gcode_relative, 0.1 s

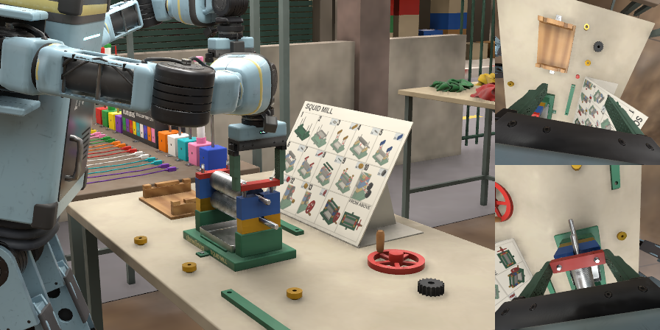R 452 -82 173, 0 0 -100, -87 -49 0, 92. L 397 360 320, -1 0 -100, 88 48 -1, 106. Base. Camera 421 -1522 544, 1 97 -23, 100 -1 -2

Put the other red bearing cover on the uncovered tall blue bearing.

T1 G91 G1 X-0.7 Y0.3 Z-2.8 A0.0 B0.0 C0.0 S81.7
